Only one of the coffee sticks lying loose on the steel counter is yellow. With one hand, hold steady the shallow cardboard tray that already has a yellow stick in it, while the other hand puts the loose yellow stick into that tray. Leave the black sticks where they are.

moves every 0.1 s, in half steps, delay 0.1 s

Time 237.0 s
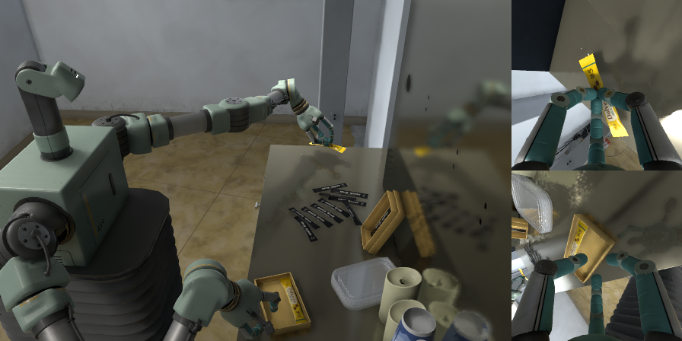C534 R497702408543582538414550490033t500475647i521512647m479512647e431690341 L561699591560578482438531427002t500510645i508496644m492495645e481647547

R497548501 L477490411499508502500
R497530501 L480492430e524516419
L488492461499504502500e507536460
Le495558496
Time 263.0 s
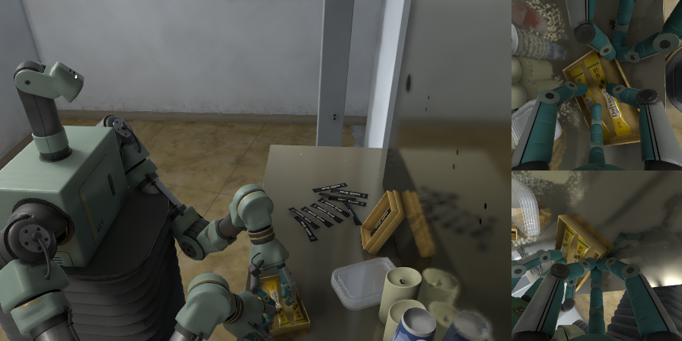C534 R497709409543582539414550490001t500490647i507504646m493503646e428694343 L508707424525588459404516476032t500524647i521488647m479488646e454705477

L499484502t500504500i504498500m496498500
L497476501t500504500i504498500m496498500
L497470503t500504500
L497456507496506499500t500504500i504498500m496498500
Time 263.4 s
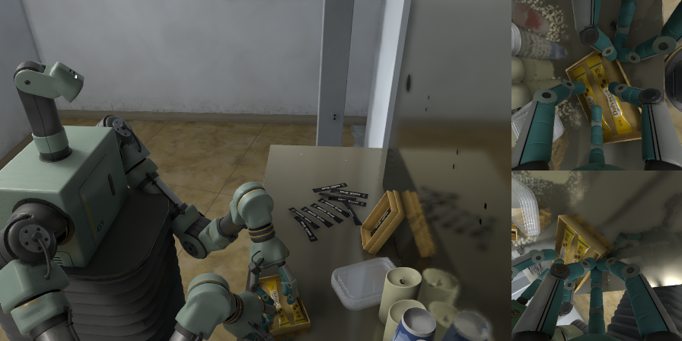C534 R497709409543582539414550490001t500490647i507504646m493503646e428694343 L508704424525588459404516476042t500529647i525485647m475485646e456703478

Rt500503498 L500442517493510497500t500504500
Rt500500499i501500500m499501500 L503430540485516494500t500505500i504497500m496497500e545476550
R499498502t500494499i507503500m493505500 L507422563481520493500e547478570
R499496502t500490500i511506501m489507501 L510424584478522489500t500505500i505497500m495497500e544484584
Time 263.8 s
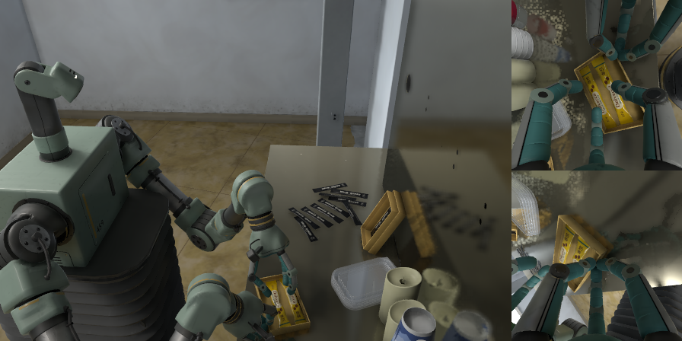C534 R497709408543582539414550490002t500489647i507505646m493504646e428694343 L509695427524585454403517481052t500535647i529483647m471483646e463700485

R499492502t500490500i510506501 L510432590480522490500
R497490503 L509446581482520491500t500505500i505498500m495498500
R497488501t500498500 L507458565487516495500
R497490501 L503474540491510496500m498499500
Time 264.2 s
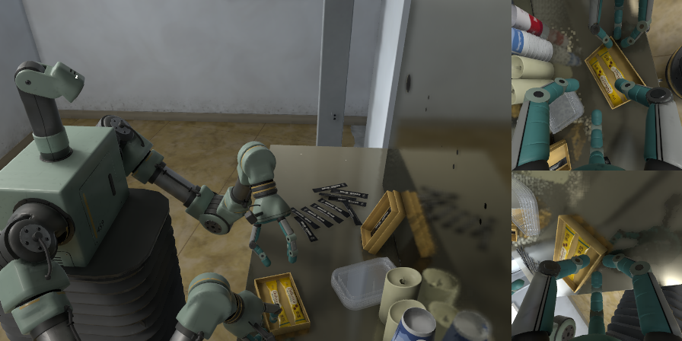C534 R497709409543582539414550490025t500478646i517510647m483510647e428694343 L510684440523578442403521491063t500540647i534480647m466480647e468698497

R497490501 Li501499500m499499500
R497488501
R497486501
R498476499
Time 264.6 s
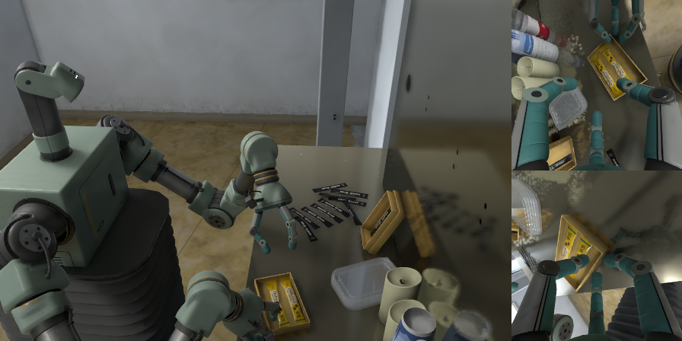C534 R497707409543582539414550490026t500479647i518511647m482510647e429693342 L511682444522576439403522493066t500541647i535480647m465480647e469698499

R495464496
R487448484
R478436470t500496500i504502500m496502500
R466430450t500488500i511506500m489507500
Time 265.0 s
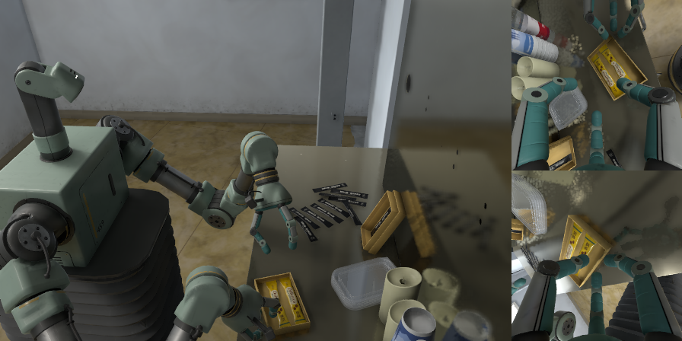C534 R496702407543582539414550490026t500479647i518511647m482510647e430688340 L511682444522576439403522493066t500541647i535479647m465479647e469698499

R457426436t500480500i518510500m482510500e470456451
R454432430t500483500i516509500m484509500
R457438434
R463450447
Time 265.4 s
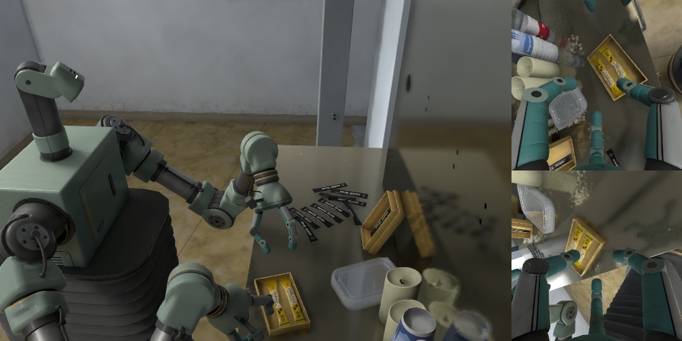C534 R490690396543582538414550490064t500459647i535520647m466520647e424681331 L511682443522576439403522493066t500541647i535479647m465479647e469698499

R471460458
R482474476
hold
hold
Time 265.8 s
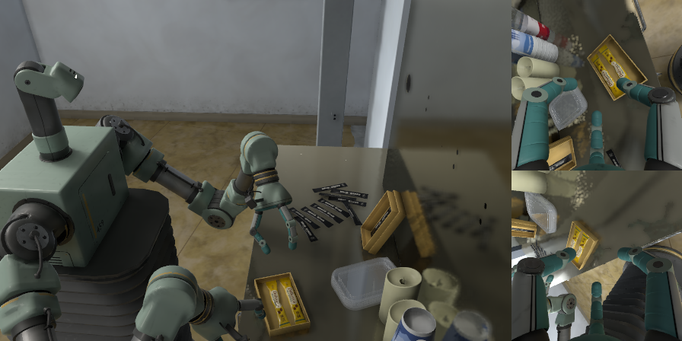C534 R486685389543582539414550490070t500457647i537522647m463521647e420677327 L511682443522576439403522493066t500541647i535479647m465479647e469698499

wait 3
R499498504
R498498506
hold
hold
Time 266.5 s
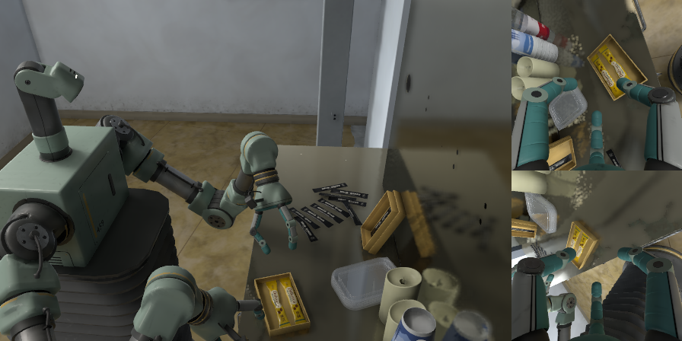C534 R486684390543582539414550490070t500457647i537522647m463521647e420677327 L511682444522576439403522493066t500541647i535479647m465479647e469698499

hold
hold
hold
hold
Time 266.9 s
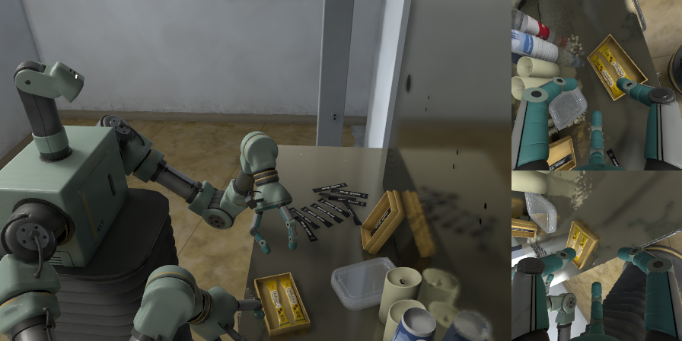C534 R486684390543582539414550490070t500457647i537522647m463521647e420677327 L511682444522576439403522493066t500541647i535479647m465479647e469698499

hold
hold
hold
hold
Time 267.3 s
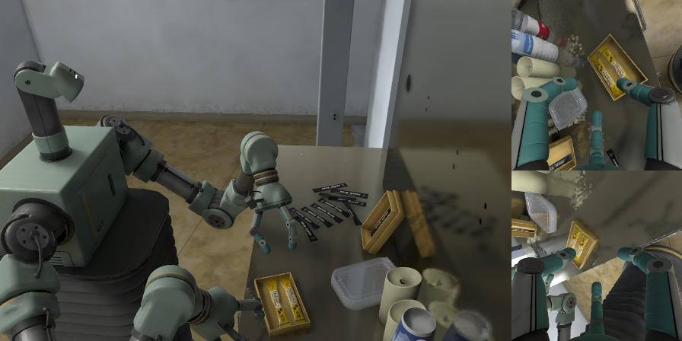C534 R486684390543582539414550490070t500457647i537522647m463521647e420677327 L511682444522576439403522493066t500541647i535479647m465479647e469698499

done
